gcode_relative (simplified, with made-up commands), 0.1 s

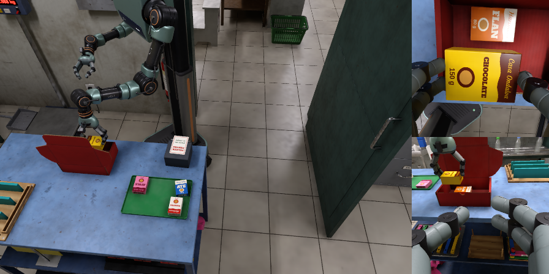R 421 -107 234, 61 76 -21, 78 -63 0, 24, tips 0 -21 146, 12 20 147, -12 20 147. L 559 266 142, 12 13 -98, 71 -70 -1, 76, tips 0 49 145, 12 -44 147, -12 -44 147. Base. Camera 696 1332 1248, -39 -51 -77, -78 62 -2

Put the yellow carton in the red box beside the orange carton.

T1 G91 G1 X0.0 Y0.0 Z0.0 A0.0 B0.0 C0.0 S23.5
T2 G91 G1 X1.4 Y-3.1 Z0.4 A0.0 B0.0 C0.0 S61.3
